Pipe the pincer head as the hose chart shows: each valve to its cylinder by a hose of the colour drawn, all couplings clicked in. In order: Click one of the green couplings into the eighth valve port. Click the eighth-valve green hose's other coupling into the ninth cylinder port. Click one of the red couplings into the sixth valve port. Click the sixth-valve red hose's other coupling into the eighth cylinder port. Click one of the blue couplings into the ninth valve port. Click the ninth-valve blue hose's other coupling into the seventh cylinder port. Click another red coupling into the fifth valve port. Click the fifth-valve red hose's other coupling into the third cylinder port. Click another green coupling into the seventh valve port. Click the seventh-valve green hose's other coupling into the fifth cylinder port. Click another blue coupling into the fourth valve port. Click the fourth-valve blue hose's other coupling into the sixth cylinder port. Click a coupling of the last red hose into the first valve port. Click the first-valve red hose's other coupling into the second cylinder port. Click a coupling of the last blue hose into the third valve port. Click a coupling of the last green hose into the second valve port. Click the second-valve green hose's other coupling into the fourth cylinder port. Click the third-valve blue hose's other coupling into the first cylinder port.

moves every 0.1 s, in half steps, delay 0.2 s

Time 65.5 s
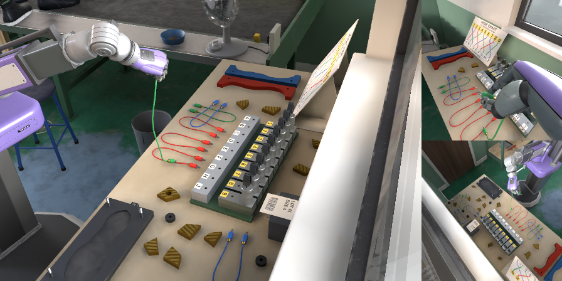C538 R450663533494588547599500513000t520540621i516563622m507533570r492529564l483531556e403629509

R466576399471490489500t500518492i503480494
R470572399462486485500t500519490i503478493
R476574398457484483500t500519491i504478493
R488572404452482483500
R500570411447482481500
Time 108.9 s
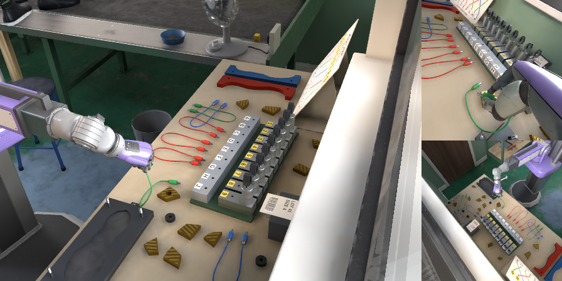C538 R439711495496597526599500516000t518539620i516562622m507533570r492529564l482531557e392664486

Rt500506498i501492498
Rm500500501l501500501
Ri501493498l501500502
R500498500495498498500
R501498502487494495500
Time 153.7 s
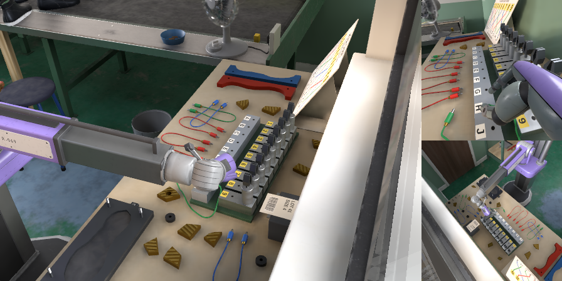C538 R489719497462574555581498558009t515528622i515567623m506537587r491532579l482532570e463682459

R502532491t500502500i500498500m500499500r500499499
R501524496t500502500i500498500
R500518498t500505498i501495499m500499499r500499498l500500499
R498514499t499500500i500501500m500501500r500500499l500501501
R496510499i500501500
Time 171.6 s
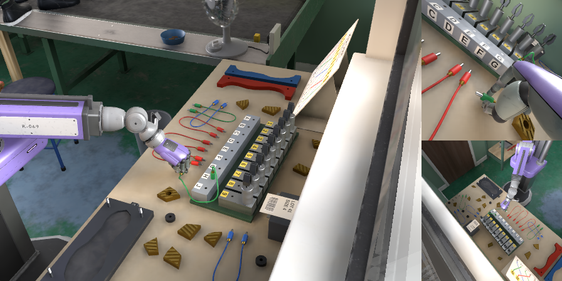C538 R464736518505600508597497475000t516534621i517558621m507531573r492528566l483530558e409683514

R486504509502436501500t502515494m500501498r499500497l501501499
R483510508502446501500
R485512506502460501500t501511496i501492498r500500499
R490508502502478501500t500504499i500497499m500500501l500500501
Rt500499500i500501500r500500501
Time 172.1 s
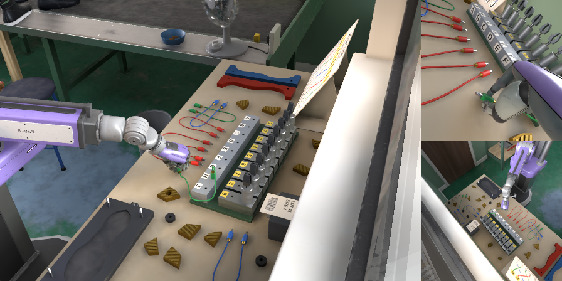C538 R461738521498600509596499526000t516535621i517558621m507533570r492529564l483531556e411685505

R498500499m500499501r500500501
Rt500499500i500501500
Rt500499500
Rt500497500i500503501
Rt500493500i499508501m500501505r500500503l500499504
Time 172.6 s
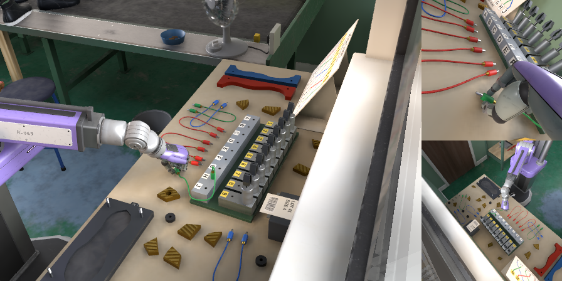C538 R460738521497599510595500532000t516533622i516560622m507532571r492529565l483531557e411685504

Rt500492500i499508501m500502509r499501507l500500504
Rt500492500i499505500m500502507r499501505l500501509
Rt499494500i499501500l500501505
R498496499t499496501m500501506r500501503l500501504
R498492499r500501503l500501502
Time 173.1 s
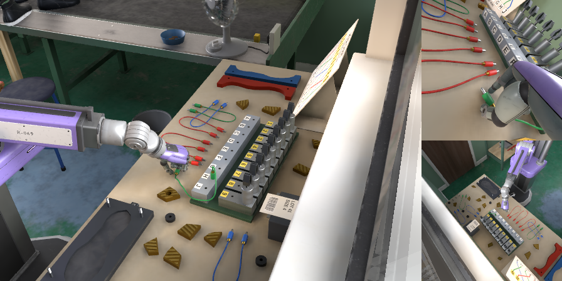C538 R460739521497599510595500532011t515524621i515567623m507534579r492530572l482531564e412685504

R501480494505498503500t500501501m499501505r500501503l500501502
R503468487513498505500t500505500m499502504r500501503l500501502
R508464473527500508500t500506500r500501503l500501502
R510468465538502514500l500500505
R513474458545500516500l500500504
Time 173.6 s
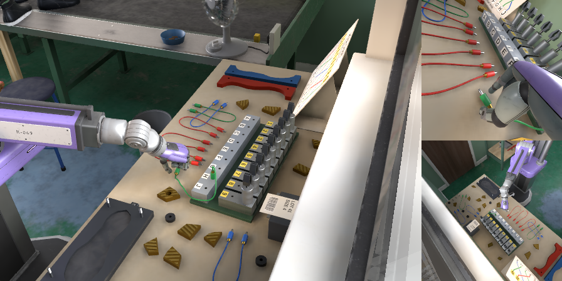C538 R460734520494599516594500533012t515525622i515567623m506535586r492531576l482532566e414682499

R513480458547500516500
R511488460546500514500
R509496467544500512500
R507502476538500514500
R504502483531500511500
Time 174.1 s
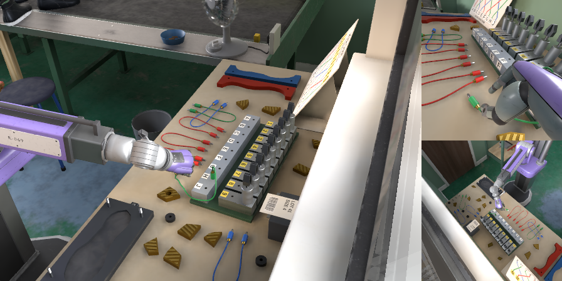C538 R463729512482584551594500533009t515528622i515567623m506536587r492532578l482532570e423686478

R502502491520500508500
R499500496
hold
hold
hold
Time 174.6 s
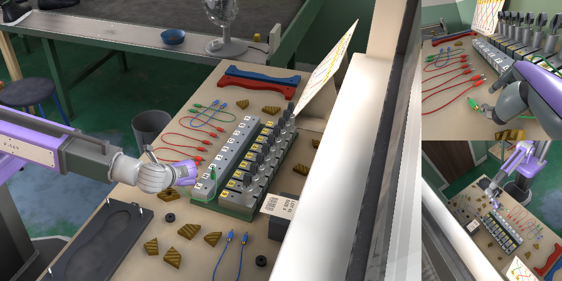C538 R464729510477572566594500533009t515528622i515567623m506536587r492532578l482532570e426691472

R488506511501518496500
R478514521502538491500
R469518528502548489500
R471518527502546489500
R481522531501530494500
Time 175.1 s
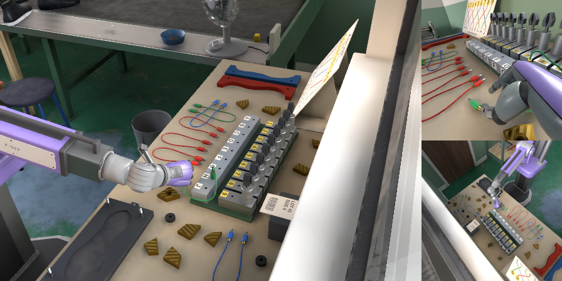C538 R461732513494572570599496513009t515528622i515567623m506536587r492532578l482532570e414694478

R491526531t500502500i500498500
R498528525t500503499i500497500
R497524513t501509498i501492499m500499498r500499498l501500499
R497522507t500501500i500499500m500501500r500499500l500500501
R499518502t501506499i501494499m500500499r500499499l501500499
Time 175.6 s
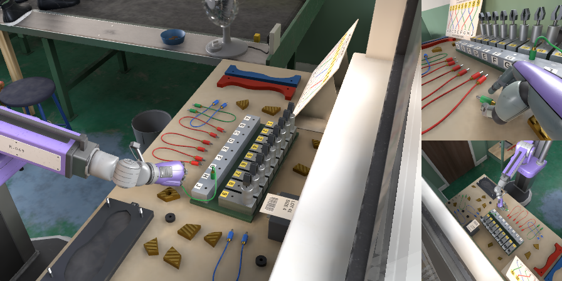C538 R459738519505571570600493500004t515531622i515564622m506536586r492532578l482532570e406699487

R500514500t499509497i502489497m500499496r500499496l501500497
R500508500t498513496i503484496l502499496
R501490498499500496500m501498496r500499496l501499496
R506468492500502492500m501498496r500499496l501499496
R521440477509502488500t498515495i502484495m501499496r500499496l501500496
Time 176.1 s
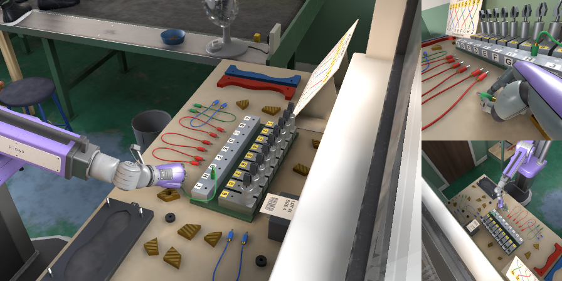C538 R460739519505572569600492501000t519536621i517560622m506535582r492530574l483531566e406700487

R531430464520500487500t499511497i501489497m500499496r500499496l501500496
R526450469516500490500t500510497i501491497m500499496r500499496l501500496
R511478485t501512496i501489497m500499496r500499496l501500496
Rt501512496i501491497m500499496r500499496l500500497
Rt501509497i501493498m500500496r500500496
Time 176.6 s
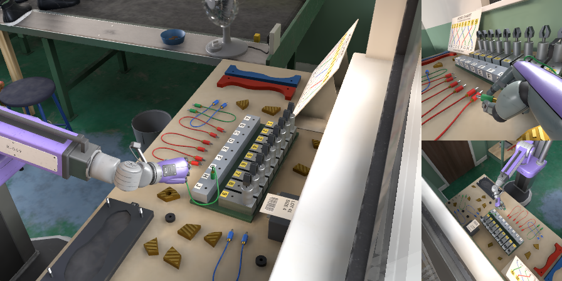C538 R465728514511565575599484499000t515535622i517558622m507532575r492529568l484531559e409696481

Ri501493498
R513480485499500494500m500500499l500500501
R541450458494498485500r499501498
R563428436480496478500
R571428434464496478500t501510497i501491498l501500502
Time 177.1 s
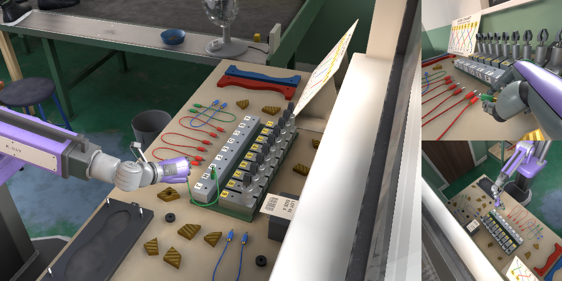C538 R469723511514565574598480499000t515535622i517559622m507532572r492529566l483531558e411693478

R565440442450498481500t501511496i501490497l501500501
R555454452445498482500t501513496i501488497m500500499r500500498l501500500
R547466462441500485500t502514495i502486496m500500498r500500497
R540476468440500487500t502516494i502485495
R535482473440500489500t503518493i503484495
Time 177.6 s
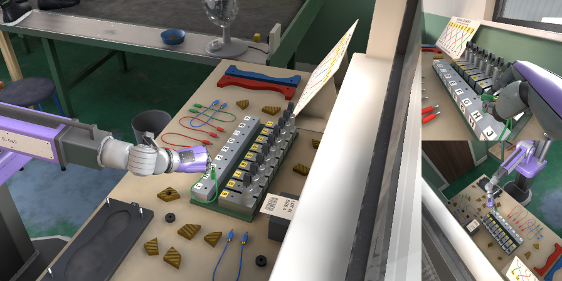C538 R485711496524587543593467514000t514535622i516559622m507532572r492529565l483531557e424676474

R532486478440498489500m500500499
R528492481440498491500
R525496484440496491500
R523500484440494491500
R522504487440494491500
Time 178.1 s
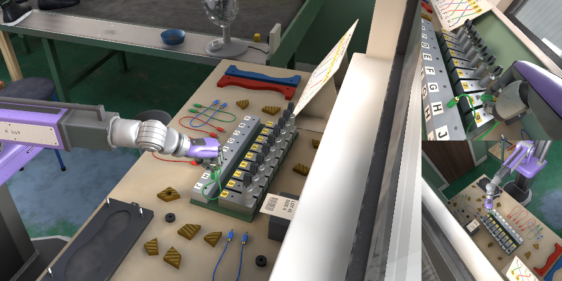C538 R494709488532594492590473534000t514536622i518559622m507532570r492529565l483531557e429669483

R520510487441492493500
R518514490441492493500
R514518491445490494500
R511518493452490495500
R509520494458490497500
